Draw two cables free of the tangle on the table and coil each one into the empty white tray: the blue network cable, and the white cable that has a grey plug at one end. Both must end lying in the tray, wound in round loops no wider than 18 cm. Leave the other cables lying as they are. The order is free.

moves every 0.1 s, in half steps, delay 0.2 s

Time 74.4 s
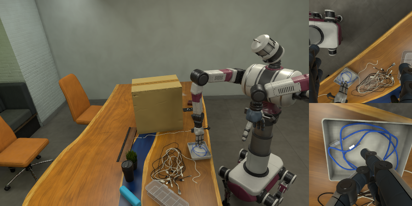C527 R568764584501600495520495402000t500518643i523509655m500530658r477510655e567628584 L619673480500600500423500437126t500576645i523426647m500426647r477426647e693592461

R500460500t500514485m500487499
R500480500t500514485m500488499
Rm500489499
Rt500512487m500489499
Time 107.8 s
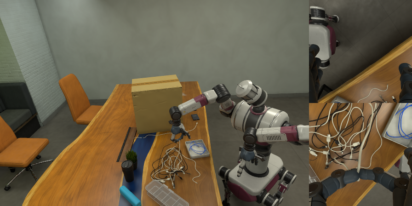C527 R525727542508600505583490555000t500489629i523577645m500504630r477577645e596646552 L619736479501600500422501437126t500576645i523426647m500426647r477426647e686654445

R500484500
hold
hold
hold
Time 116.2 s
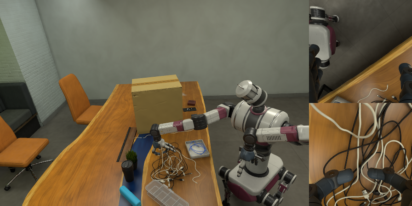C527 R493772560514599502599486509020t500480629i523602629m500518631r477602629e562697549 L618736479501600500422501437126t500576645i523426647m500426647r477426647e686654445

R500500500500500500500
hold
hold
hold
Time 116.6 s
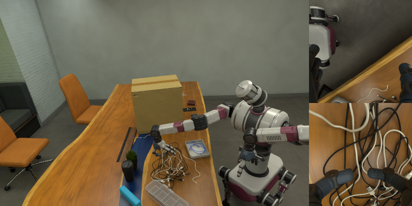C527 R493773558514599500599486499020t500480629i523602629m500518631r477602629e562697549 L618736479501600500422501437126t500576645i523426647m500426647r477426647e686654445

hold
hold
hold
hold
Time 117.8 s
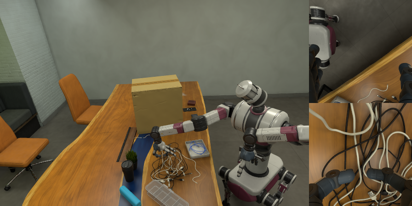C527 R493777559514599500599486499015t500483628i523602629m500516630r477602629e561699549 L618736479501600501422501437126t500576645i523426647m500426647r477426647e686654445

R500526500t500502499i500498502m500495498r500498502
R500524500t500499501i500502499m500500501r500502499
R500520500t500500501m500502502
R500514500i500501499r500501499
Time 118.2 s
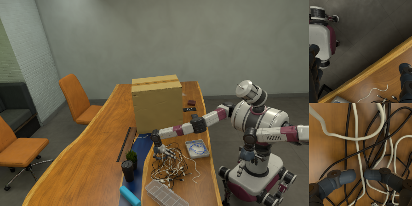C527 R493784559514599500599486499011t500484628i523600631m500513629r477600631e560703550 L618736479501600500422501437126t500576645i523426647m500426647r477426647e686654445

hold
R500502500i500502498r500502498
hold
Rt500500501
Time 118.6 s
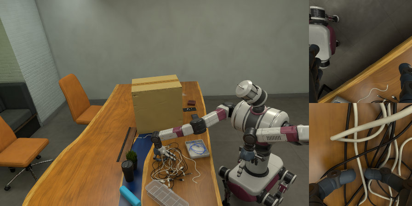C527 R493787559514599500599486499012t500484628i523601631m500514630r477601631e560705550 L618736479501600500422501437126t500576645i523426647m500426647r477426647e686654445

hold
hold
hold
hold
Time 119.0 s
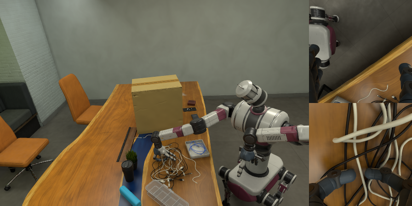C527 R493787559514599500599486499012t500484629i523601631m500514630r477601631e560705550 L619736479501600501422501437126t500576645i523426647m500426647r477426647e686654445

Rm500501501
hold
R500502500
R500506500
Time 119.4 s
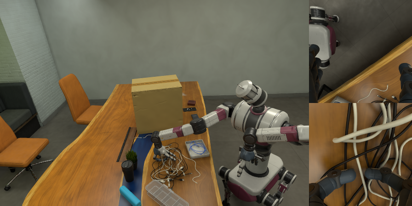C527 R493787559514599500599486499012t500484629i523601631m500514630r477601631e560705550 L618736479501600501422501437126t500576645i523426647m500426647r477426647e686654445

Rt500505500i500502498m500495500r500502498
hold
Rm500495500
Rt500504500i500502498m500495500
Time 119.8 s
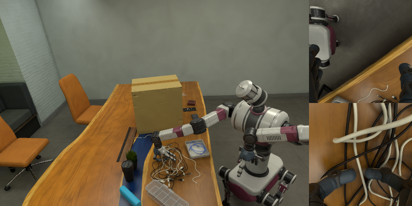C527 R493787559514599500599486499011t500485629i523601631m500514631r477601631e560705550 L619736479501600500422501437126t500576645i523426647m500426647r477426647e686654445

Rt500503500m500495500
Rt500503500m500495500
Rt500504500m500495500
Rt500504500m500495500
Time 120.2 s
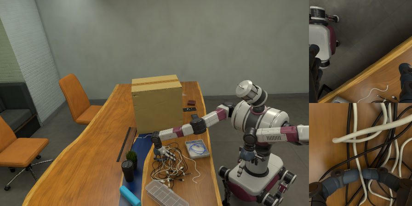C527 R493787559514599500599486499002t500489629i523600631m500509631r477600631e560705550 L619736479501600501422501437126t500576645i523426647m500426647r477426647e686654445

Rt500502500m500494499
Rt500500499m500498498
Rt500504497i500501499m500493495r500501499
Rt500507495i500498502m500489492r500498502
Rt500509495i500495504m500486491r500494505
R500500500i500493505r500493506
R500492500i500493505r500493506
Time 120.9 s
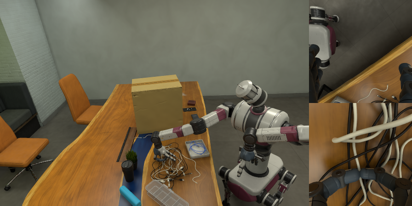C527 R493788559514599500599486499000t500490629i523599632m500506631r477600632e560705550 L618736479501600501422501437126t500576645i523426647m500426647r477426647e686654445

R502478500i500493505r500494504
R502466500i500493504r500496503
R500464500i500493504
R500472502
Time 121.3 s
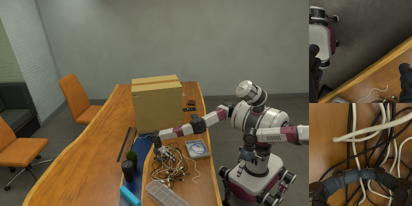C527 R493786559514599500599486499000t500491629i523591638m500506632r477592638e560704550 L618736479501600500422501437126t500576645i523426647m500426647r477426647e686654445

R498484500i500494503r500501500
Ri500494503
R500498500
Ri500496502r500498501
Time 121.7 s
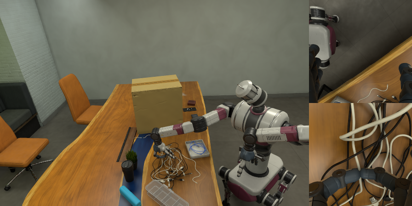C527 R493780559514599500599486499000t500491629i523584642m500506632r477589640e561701550 L618736479501600500422501437126t500576645i523426647m500426647r477426647e686654445

Ri500497501r500496502
R500494500
R500484500498500500500r500496502
R502470502494500500500r500496502
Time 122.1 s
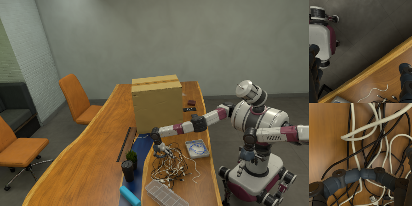C527 R493779559514599500599486499000t500491629i523579645m500506632r477587641e561701550 L618736479501600500422501437126t500576645i523426647m500426647r477426647e686654445

R502458502492500500500r500496502
R502450504492500500500r500496502
R502448504492500500500
R502448504490500500500r500497501
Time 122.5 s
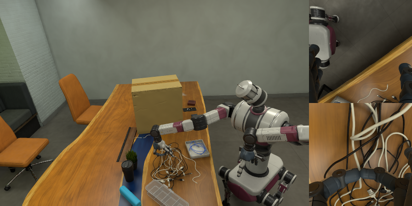C527 R493773559514599496599486500000t500491629i523577645m500506632r477582643e561696550 L618736479501600500422501437126t500576645i523426647m500426647r477426647e686654445

R500446502490500500500
R502448502490500500500
R502448502492500500500r500499500
R502448502492500500500
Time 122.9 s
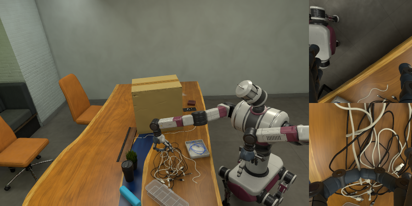C527 R493762560514598489599486501000t500491629i523577645m500506632r477578645e562689551 L618736479501600500422501437126t500576645i523426647m500426647r477426647e686654445

R500448504490500500500
R502454504490500500500
R502462502494500500500
R500476502496500500500
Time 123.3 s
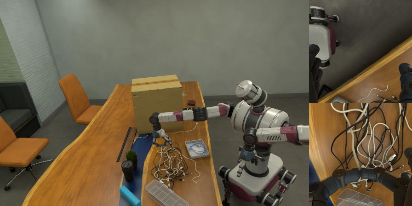C527 R494751560514598483599486501000t500491629i523577645m500506632r477577645e563682553 L618736479501600501422501437126t500576645i523426647m500426647r477426647e686654445

hold
R500500500
hold
hold
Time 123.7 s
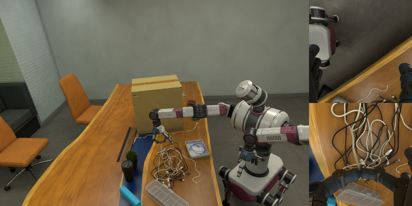C527 R494745561514597479599487502000t500491629i523577645m500506632r477577645e563678555 L618736479501600501422501437126t500576645i523426647m500426647r477426647e686654445

hold
hold
hold
hold
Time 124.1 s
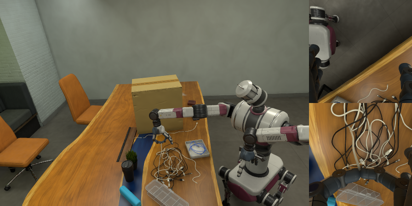C527 R494745561514597479599487502000t500491629i523577645m500506632r477577645e563678555 L618736479501600500422501437126t500576645i523426647m500426647r477426647e686654445

R500490498500500502500
R500478496500500506500
R500462492498500510500
R500454490497500512500
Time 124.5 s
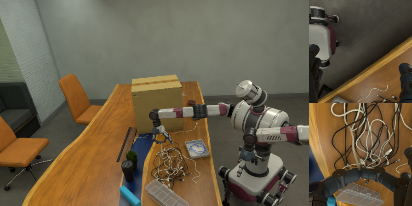C527 R494745560513597479599487502000t500491629i523577645m500506632r477577645e563678555 L618736479501600500422501437126t500576645i523426647m500426647r477426647e686654445

R499452488497500512500
R499450488495500512500
R501450488495500512500
R500450490497500512500
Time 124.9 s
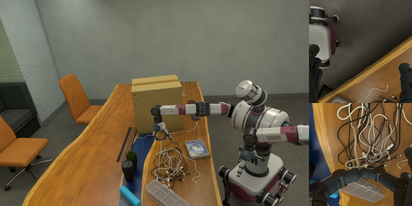C527 R494736558505597478600495502000t500491629i523577645m500506632r477577645e568673553 L618736479501600500422501437126t500576645i523426647m500426647r477426647e686654445

R500450490497500514500
R501450488497500514500
R501450488495500512500
R499450488495500512500
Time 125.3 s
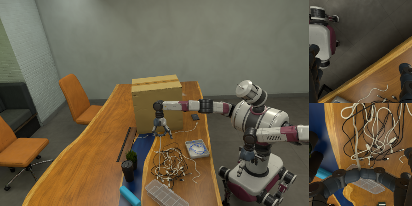C527 R493726556497597475600503502000t500491629i523577645m500506632r477577645e573667551 L618736479501600500422501437126t500576645i523426647m500426647r477426647e686654445

R498450490497500512500
R500452490497500512500
R500462490498500510500
R500474494498500508500
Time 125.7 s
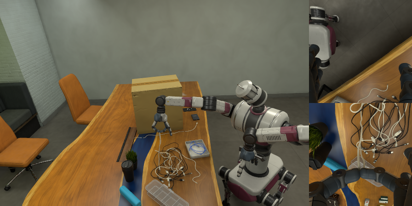C527 R493714553487595473599514502000t500491629i523577645m500506632r477577645e578662550 L618736479501600500422501437126t500576645i523426647m500426647r477426647e686654445

R498486496
R500494498
hold
hold
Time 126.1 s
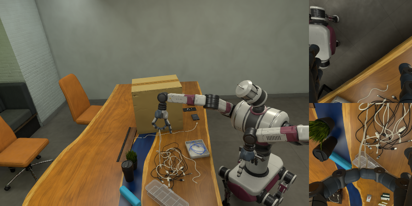C527 R493708552481594471598520501000t500491629i523577645m500506632r477577645e581659550 L618736479501600500422501437126t500576645i523426647m500426647r477426647e686654445

hold
hold
hold
hold
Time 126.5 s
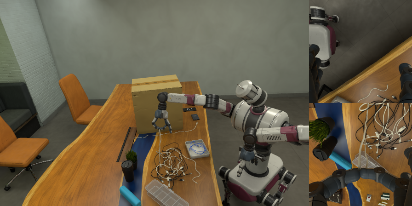C527 R493708552482594471598520501000t500491629i523577645m500506632r477577645e581659550 L618736479501600500422501437126t500576645i523426647m500426647r477426647e686654445

hold
hold
hold
hold
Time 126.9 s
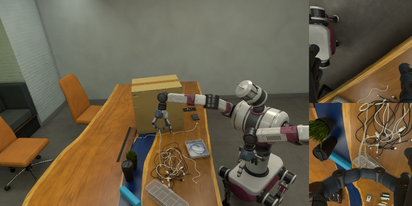C527 R493708552482594471598520501000t500491629i523577645m500506632r477577645e581659550 L618736479501600500422501437126t500576645i523426647m500426647r477426647e686654445

hold
hold
hold
hold
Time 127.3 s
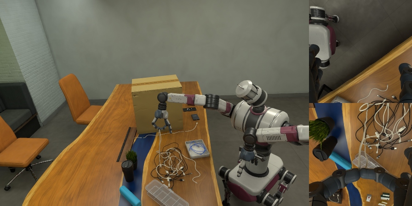C527 R493708552482594471598520501000t500491629i523577645m500506632r477577645e581659550 L618736479501600500422501437126t500576645i523426647m500426647r477426647e686654445

hold
hold
hold
hold
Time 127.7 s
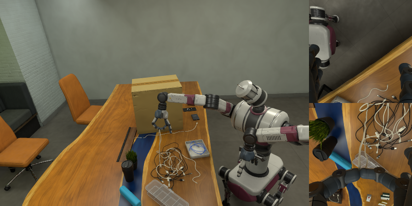C527 R493708552482594471598520501000t500491629i523577645m500506632r477577645e581659550 L618736479501600500422501437126t500576645i523426647m500426647r477426647e686654445

R500500500498508500500 L492500504504498504500
R500500500498516498500 L482500509506494506500e497516488
R500500500496524496500e504496498 L469502517510492510500e489528481
R498500500494530494500 L461502520511490513500e487524485
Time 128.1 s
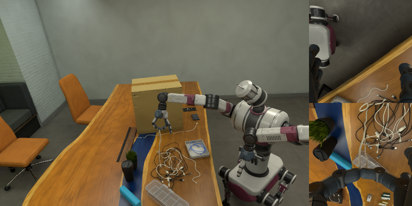C527 R493708552481594471598520499000t500491629i523577645m500506632r477577645e581659549 L618736480500600501423501436126t500576645i523426647m500426647r477426647e686654445

R500498502494534494500 L457500522511488515500
R502498502494534494500 L457502522513488515500
R500500500494534494500 L457502522513488515500
R500502498494534492500 L457502522513488515500
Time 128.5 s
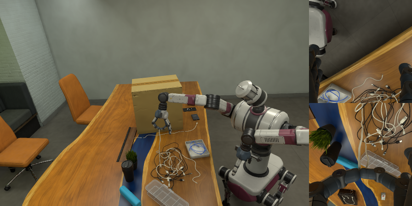C527 R493708552479594472596515478000t500491629i523577645m500506632r477577645e582659549 L610736484492599508428500431126t500576645i523426647m500426647r477426647e683658442

R500500500494534492500 L459502524513488517500
R500500502494534494500 L459502524511490517500
R500500500494536494500 L459502522511490515500
R500500500494536494500 L459502520513488515500
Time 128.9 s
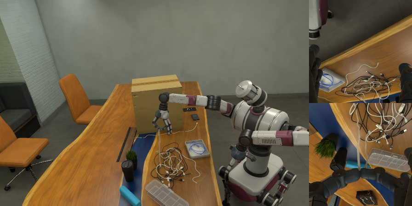C527 R493708552477594474588509454000t500491629i523577645m500506632r477577645e583660547 L601737489480596517434500425126t500576645i523426647m500426647r477426647e680660442

R500500500494534494500 L467502516511490513500
R500498500494532494500 L477500513508494508500
R500498500494534494500 L488500507
R500500500496534494500
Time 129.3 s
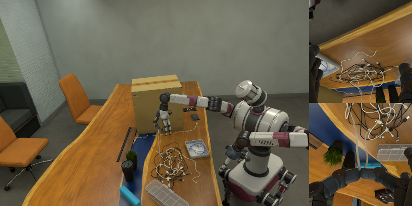C527 R493708552475594476573503432000t500491629i523577645m500506632r477577645e584662545 L592737494469592523440500420126t500576645i523426647m500426647r477426647e677661442

R500502500496526494500 L500500500500500502500
R500500500496518496500e502496502
R500500500498510498500 L500500500
hold
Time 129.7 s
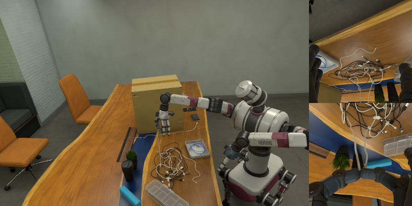C527 R493708552474594479556497417000t500491629i523577645m500506632r477577645e584663544 L590737495467591524441500419126t500576645i523426647m500426647r477426647e676662443

hold
R498500500500500500500
hold
hold
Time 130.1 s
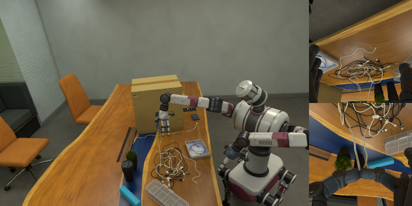C527 R493708552474594479552496415000t500491629i523577645m500506632r477577645e585662544 L590737495467591524441500419126t500576645i523426647m500426647r477426647e676662443

hold
hold
Re504486508
Re507466520
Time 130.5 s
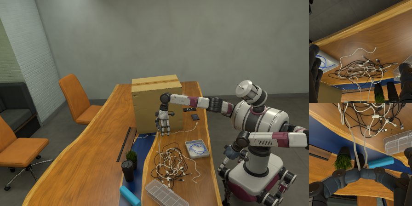C527 R493708552474594479552496414000t500491629i523577645m500506632r477577645e584662544 L590737495467591524441500419126t500576645i523426647m500426647r477426647e676662443

Re510454533
Re508456534
R500502500e506460536
R500500504e506464534
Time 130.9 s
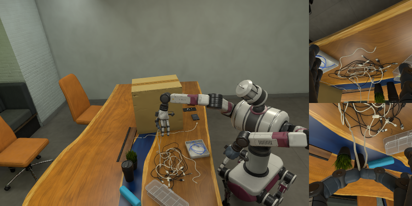C527 R493708552473594479552496414000t500491629i523577645m500506632r477577645e586656548 L590737495467591524441500419126t500576645i523426647m500426647r477426647e676661443

R503494516500500504500e511472523
R509498530498500508500
R508504540498500510500
R510502547497502512500
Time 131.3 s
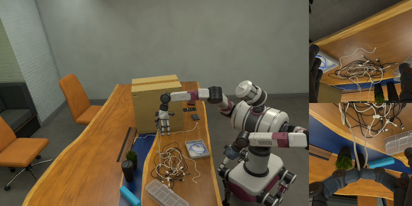C527 R493707554472594479552496414000t500491629i523577645m500506632r477577645e588649555 L590737495467591524441500419126t500576645i523426647m500426647r477426647e676661443

R518490549497502514500
R526482545495500516500
R530478537495500518500
R531472527495500518500
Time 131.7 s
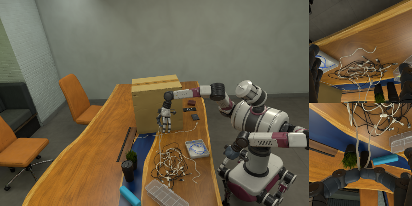C527 R495708562465591478551498414000t500491629i523577645m500506632r477577645e593644557 L590737495467591524441500419126t500576645i523426647m500426647r477426647e676662443

R525468513497500514500
R514480505
hold
R498502500500500500500
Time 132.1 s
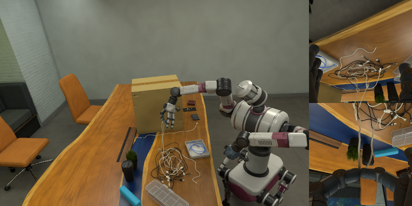C527 R501701569453584474552502414000t500491629i523577645m500506632r477577645e603638559 L590737495467591524441500419126t500576645i523426647m500426647r477426647e676662443

hold
hold
hold
hold
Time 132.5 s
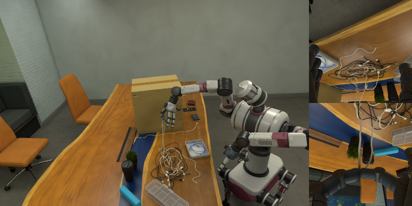C527 R502701569452584474552503414000t500491629i523577645m500506632r477577645e603638558 L590737495467591524441500419126t500576645i523426647m500426647r477426647e676662443

hold
hold
hold
hold
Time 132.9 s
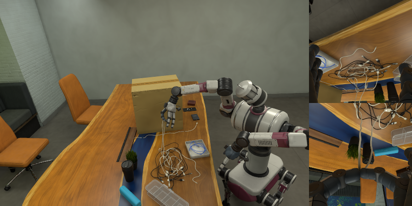C527 R502701569453584474552503414000t500491629i523577645m500506632r477577645e603638558 L590737495467591524441500419126t500576645i523426647m500426647r477426647e676662443

hold
hold
hold
hold
